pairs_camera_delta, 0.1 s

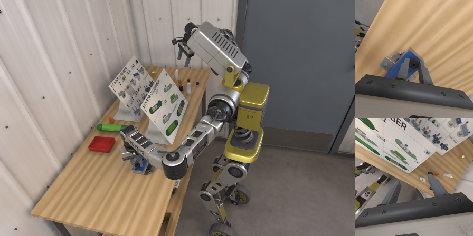R 33 -342 1513, -21 66 72, -50 -70 50, 70. L -193 227 1216, 7 77 64, -96 22 -16, 25. Base. Camera 1883, -7 -77 -63

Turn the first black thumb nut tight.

R: position x=+0 y=+0 z=+0 | L: position x=+0 y=+1 z=-2 rotation rx=+1.7 ry=+19.9 rz=+16.6 grip=-25 | base forward=+0 left=+0 turn_left=+0.0
